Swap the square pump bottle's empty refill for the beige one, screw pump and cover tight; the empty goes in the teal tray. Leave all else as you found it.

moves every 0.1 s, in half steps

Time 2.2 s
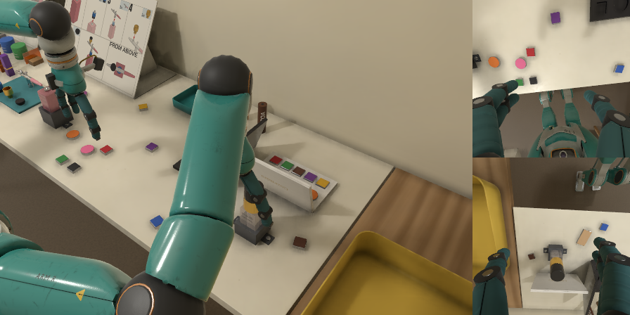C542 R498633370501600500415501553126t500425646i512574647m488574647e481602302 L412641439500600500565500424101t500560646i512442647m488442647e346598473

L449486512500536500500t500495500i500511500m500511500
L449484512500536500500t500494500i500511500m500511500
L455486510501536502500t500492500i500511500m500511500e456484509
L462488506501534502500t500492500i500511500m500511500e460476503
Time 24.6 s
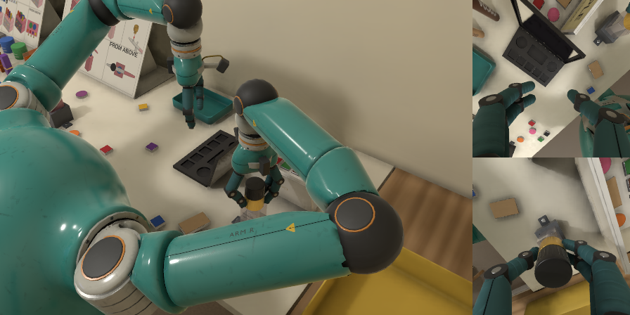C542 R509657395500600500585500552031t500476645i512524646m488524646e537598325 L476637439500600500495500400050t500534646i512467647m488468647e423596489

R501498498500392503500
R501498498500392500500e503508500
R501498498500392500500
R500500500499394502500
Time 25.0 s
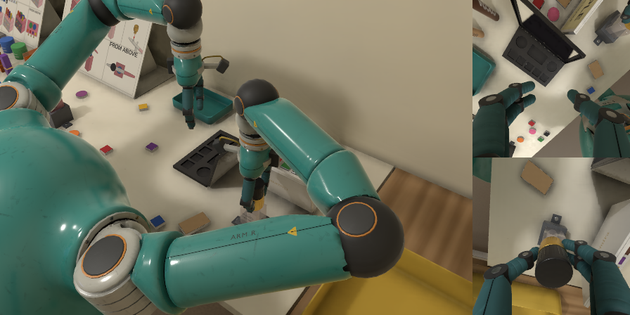C542 R510657395500600500522500598031t500476645i512524646m488524646e537600325 L476637439500600500495500400050t500534646i512467647m488468647e423596489

R502500501500400500500e503508502
R500496500500438500500
R500490500500478500500
R500482500
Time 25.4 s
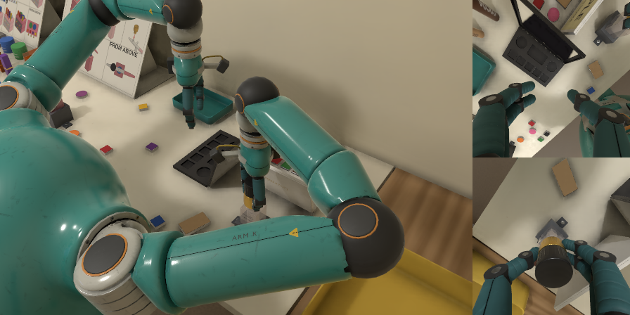C542 R510655395500600500484500599031t500476645i512524646m488524646e538600326 L476637439500600500495500400050t500534646i512467647m488468647e423596489

R500480500
R500478500
R500480500
R500488500
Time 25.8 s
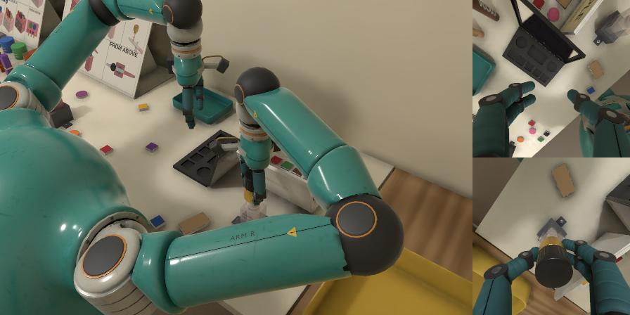C542 R510651395500600500485500599031t500476645i512524646m488524646e537599325 L476637439500600500495500400050t500534646i512467647m488468647e423596489

R500496500
hold
hold
R500486500500502500500
R502470497500506500500 L502500497
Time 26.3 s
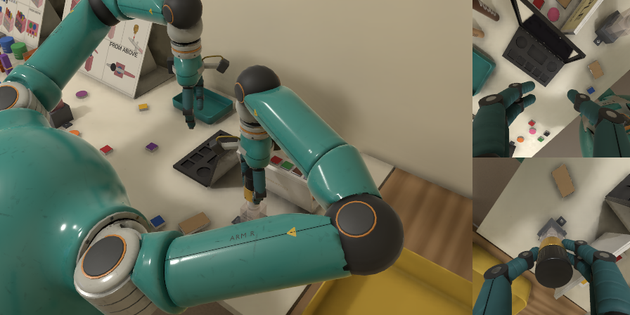C542 R510650395500600500485500599031t500476645i512524646m488524646e537598325 L476637439500600500495500400050t500534646i512467647m488468647e423596489

R512462481500516500500 L511502483
R523464460500524500500 L524504466
R538476438500526500500 L538504444
R545488426499526502500 L548504428
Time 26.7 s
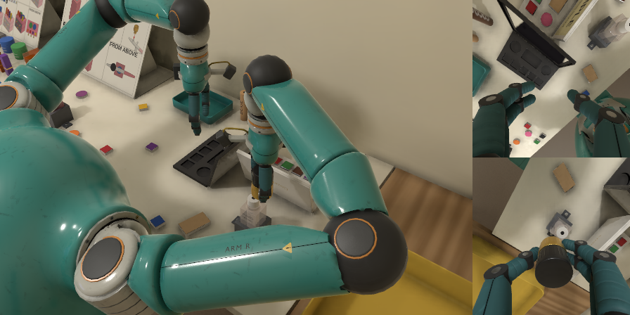C542 R515643387500600500500500600031t500476645i512524646m488524646e535597316 L481638432500600500495500400050t500534646i512467647m488468647e430595485

R547492420499524502500 L553506422500500500500
R548492418500524500500 L554508420
R548492418500526500500 L555508419e562490429
R548492421500526500500 L554508420
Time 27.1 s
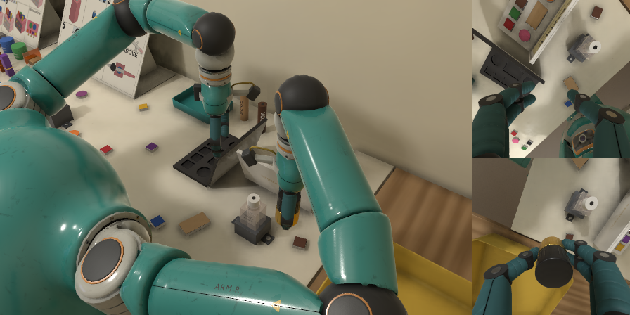C542 R525641369500600500519500598031t500476644i512524646m488524646e531601297 L492639415500600500496500400050t500534646i512467647m488468647e444594471

R546492427498526499500 L554514420
R540494435498524499500 L551524424
R532496449500518500500e475510458 L543534437
R521496463500510500500 L531540453
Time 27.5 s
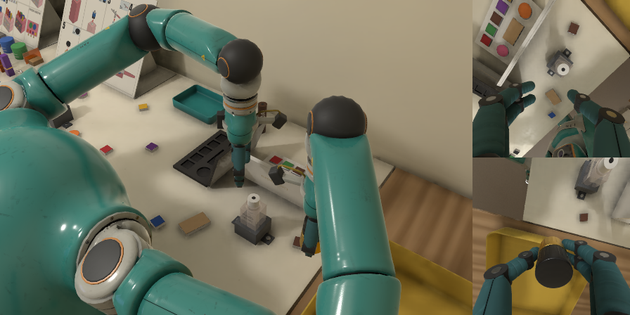C542 R534640355500600501535500594031t500476644i512524646m488524646e524605284 L503644399500600501496501400050t500534646i512467647m488468647e455595456

R510498480498506499500 L522536469
L513526480497500500500
L507514491
hold
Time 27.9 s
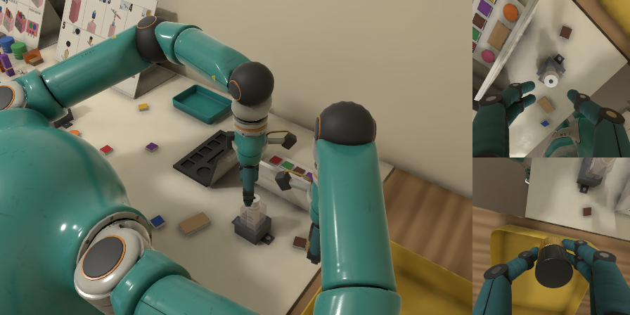C542 R535639352500600500538500592031t500476644i512524646m488524646e523605282 L507650394499600500496500400050t500534646i512467647m488468647e458599451

hold
hold
hold
L508512499t500495500i500504500m500504500
L517526498i500505500m500505500
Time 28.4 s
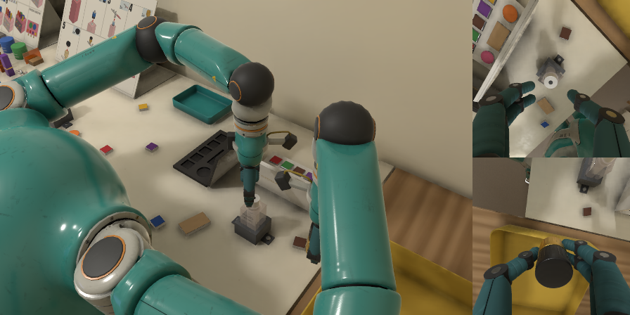C542 R535639352500600500538500593031t500476644i512524646m488524646e523605282 L507650394500600500496500400050t500534646i512467647m488468647e459599451

L511530499t500495500i500505500m500505500
L503528500t500494500i500505500m500505500
L500522500t500494500i500505500m500505500
L500516500t500494500i500505500m500505500
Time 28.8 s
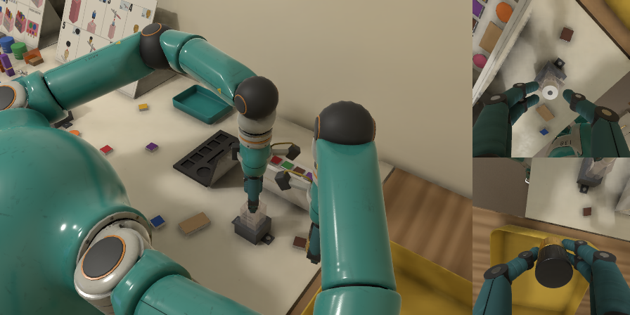C542 R535639352500600500538500593031t500476644i512524646m488524646e523605282 L509657393500600500495500400035t500526646i512474647m488474647e460603451

Rt500529487i500475490m500475490 L500508500t500494500i500505500m500505500
Lt500494500i500505500m500505500
Lt500494500i500505500m500505500
Lt500494500i500505500m500505500
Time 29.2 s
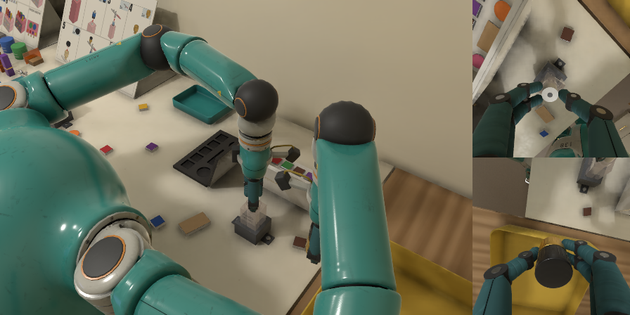C542 R535639352500600500538500593031t500476645i512524646m488524646e523605282 L509658393500600500495500400022t500519646i512479647m488480647e460603451

Lt500494500i500505500m500505500
Lt500499500i500501500m500505500
Lt500496498i500503499m500502499
Lt500491496i500506497m500506497
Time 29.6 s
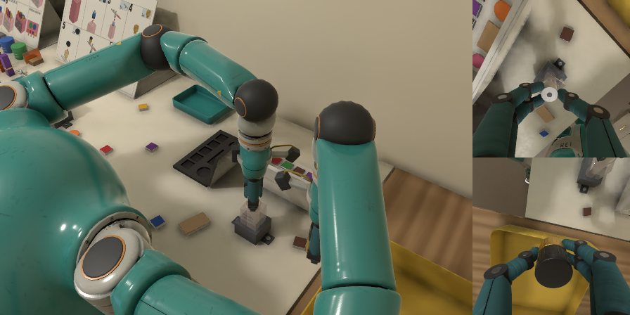C542 R535639352500600500538500593031t500476645i512524646m488524646e523605282 L509658393500600500495500400018t500517646i512481647m488483647e460603451

Lt500487495i500509497m500508497
L500492500t500488495m500508497
L500482500i500509497m500508497
L500470500
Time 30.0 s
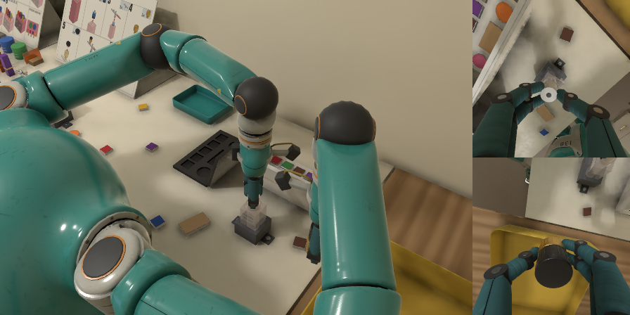C542 R535639352500600500538500593031t500476645i512524646m488524646e523605282 L509656393500600500495500400016t500515645i512481646m488483646e460602451

L500458500i500510497m500509497
L500446500t500488495
L500438500
L500434500
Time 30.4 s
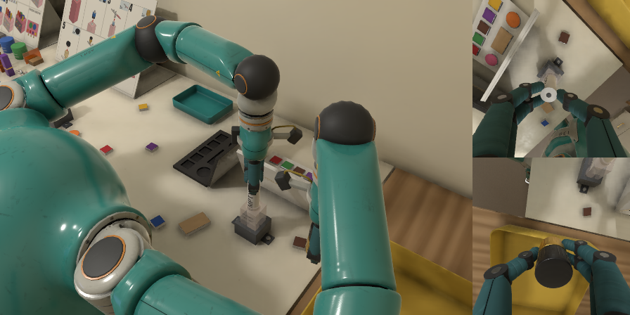C542 R535639352500600500538500593031t500476645i512524646m488524646e523605282 L509645393500600500496500400016t500515645i512481646m488483646e459597449

L500432500i500511497m500510497
L498432506
L494434518
L485446552
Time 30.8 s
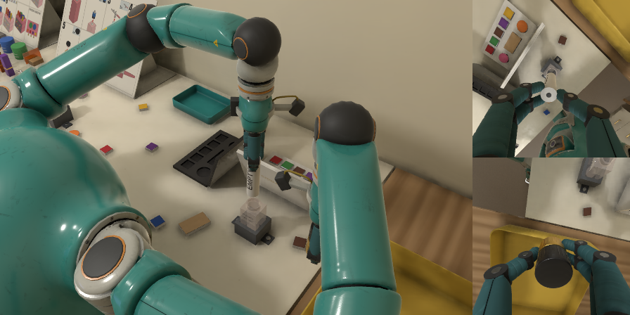C542 R535639352500600500538500593031t500476645i512524646m488524646e523605282 L508630395500600500496500400015t500515645i512482647m488484647e456590447

L476460583
L471478604e457490578
L470492608502500501500e447486578
L468498607e441486573
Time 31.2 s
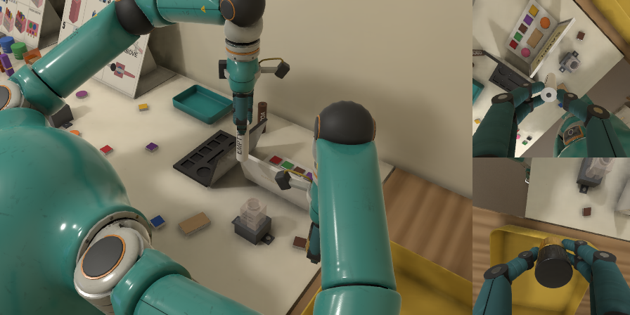C542 R535639353500600500538500593031t500476645i512524646m488524646e523605282 L503624415500600500496500400015t500515645i512482647m488484647e447587462

L469500605e439498572
L468500607e444504566
L470502608e438496558
L469500605e435496551
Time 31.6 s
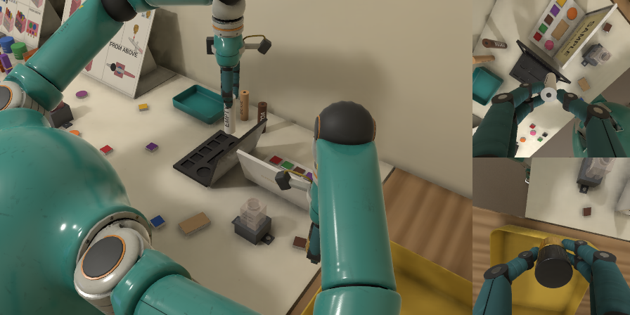C542 R535639352500600500538500593031t500476645i512524646m488524646e523605282 L496625439500600500496500400015t500515645i512482647m488484647e434586477

L469498605e441506548
L468500607e445514546
L470502608e445504536
L471502606e444496527
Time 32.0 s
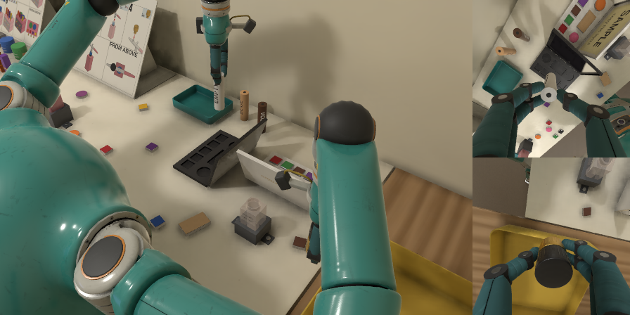C542 R535639352500600500538500593031t500476645i512524646m488524646e523605282 L489625462500600499496499400015t500515645i512482647m488484647e421588486

L469500605e448502525
L468498607
L468502607
L469510605
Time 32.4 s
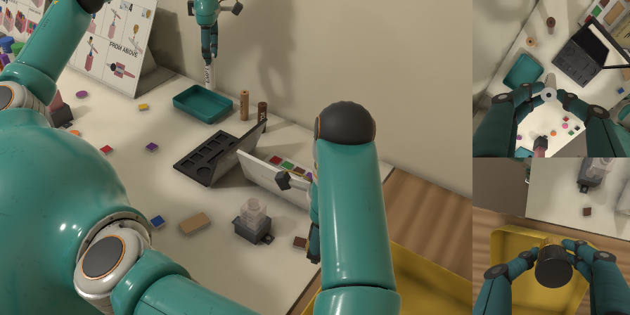C542 R535639352500600500538500593031t500476645i512524646m488524646e523605282 L483625485500600499495499400015t500515645i512482647m488484647e411589491

L470522601
L476548587
L480572568
L486584547e475532519
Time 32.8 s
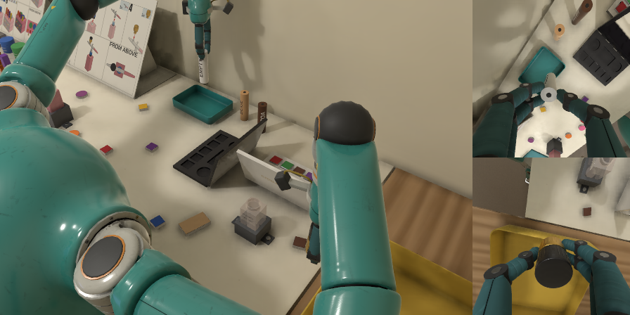C542 R535639352500600500538500593031t500476645i512524646m488524646e523605282 L477634504500600500496500400015t500515645i512482647m488484647e405596496

L492582529e479528514
L497564518
L496544512
L498522506
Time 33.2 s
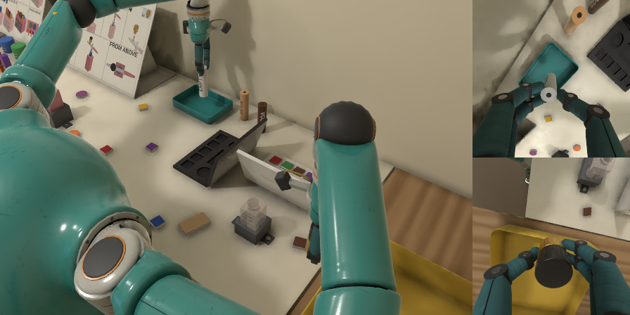C542 R535639352500600500538500593031t500476645i512524646m488524646e523605282 L476648509500600500495500400015t500515645i512482647m488484647e402601498

hold
hold
hold
L500512500
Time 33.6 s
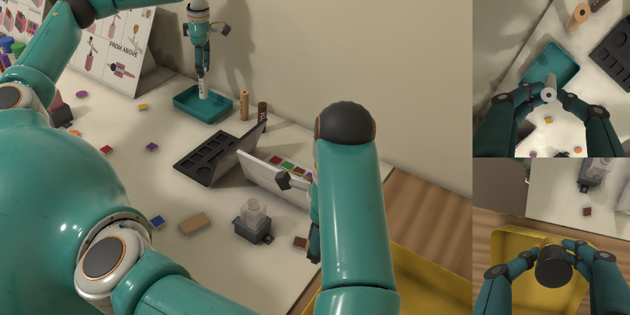C542 R535639352500600500538500593031t500476645i512524646m488524646e523605282 L476650509500600500495500400015t500515645i512482647m488484647e402602499

L500526500
L499534502
L500536500
L500530500
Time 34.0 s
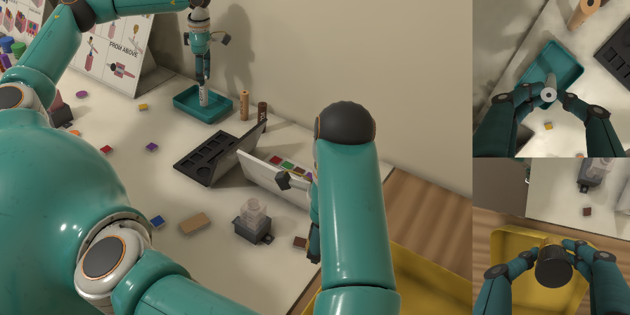C542 R535639352500600500538500593031t500476645i512524646m488524646e523605282 L476657509500600500495500400015t500515645i512482647m488484647e402604500

L500524500
L500516500
L500512500
hold
hold
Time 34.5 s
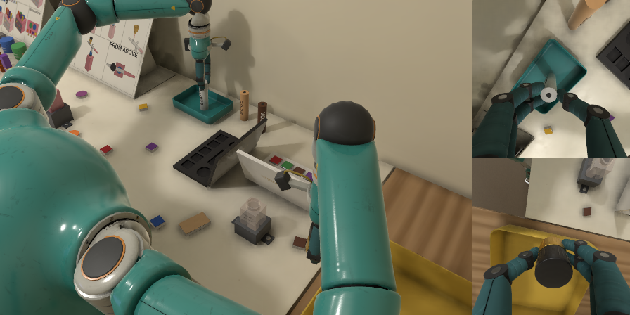C542 R535639352500600500538500593031t500476645i512524646m488524646e523605282 L476660509500600500495500400015t500515645i512482647m488484647e401606500

R502500501 Lt500494498i500506498m500505498
L500500500t500501500i500501500m500501500
Lt500501500i500498500m500498500
L500498500t500502500i500497500m500497500
L500490500t500503500i500496500m500496500
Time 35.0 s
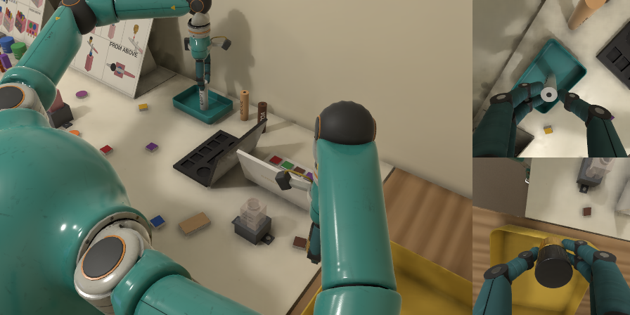C542 R535639352500600500538500593031t500476645i512524646m488524646e523605282 L476659509500600500495500400020t500518646i512479647m488481647e401606500

L502478501t500509500i500492500m500492500
L510464497t500516500i500486500m500486500
L523456490i500490500
L547466478
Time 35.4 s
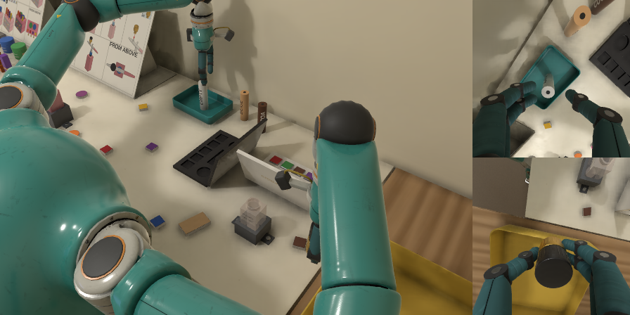C542 R535639352500600500538500593031t500476645i512524646m488524646e523605282 L479652508500600500495500400047t500532646i512468647m488469647e404603499

L569480470
L581492467e580494471
L581502467e578498467
L572510469e570502468
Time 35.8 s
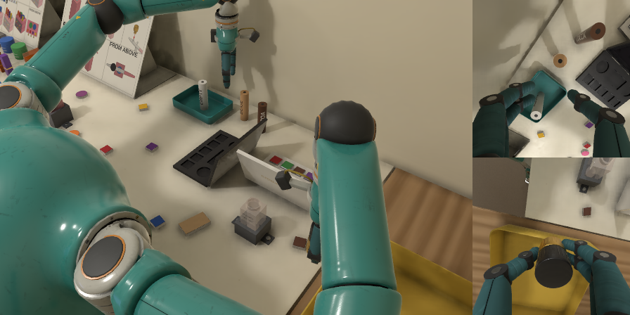C542 R535639352500600500538500593031t500476645i512524646m488524646e523605282 L496651501500600500495500400050t500534646i512467647m488467647e420602493

L556516477
L541514483
L526512490
L512506494
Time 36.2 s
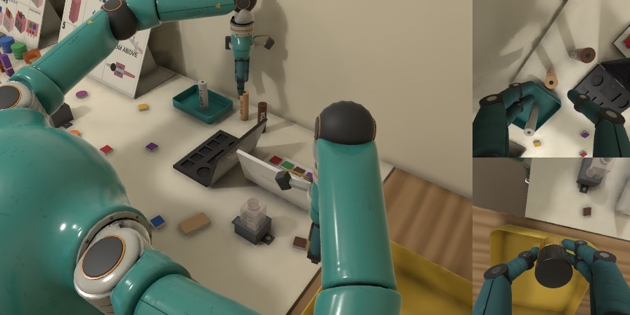C542 R535639352500600500538500593031t500476645i512524646m488524646e523605282 L503653498500600500495500400050t500534646i512467647m488467647e430604488

hold
L500500500
hold
L503502500t500496500i500505500m500504500
L508510499t500495500m500505500
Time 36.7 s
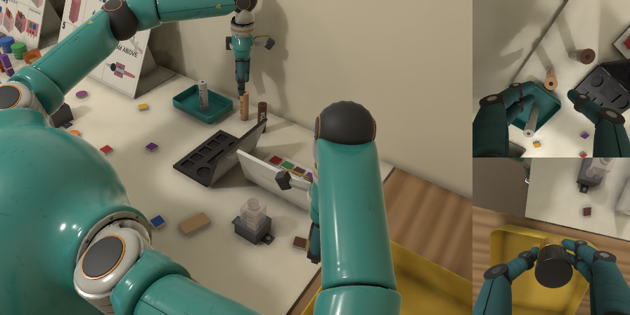C542 R535639352500600500538500593031t500476645i512524646m488524646e523605282 L504653497500600500495500400049t500534646i512468647m488467647e430604488

L511520499t500495500i500506500m500505500
L508526499t500494500i500506500m500505500
Rt500529488m500474490 L503526500t500494500i500506500m500505500
L500522500t500494500i500506500m500505500
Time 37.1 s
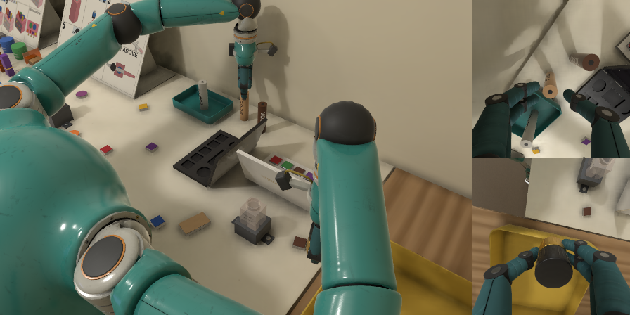C542 R535639352500600500538500593031t500476645i512524646m488524646e523605282 L506657497500600500495500400037t500528646i512474647m488473647e432607488

L499516502t500494500i500506500m500505500
L500508500t500494500i500506500m500505500
Lt500494500i500506500m500505500
L500500500t500494500i500506500m500505500
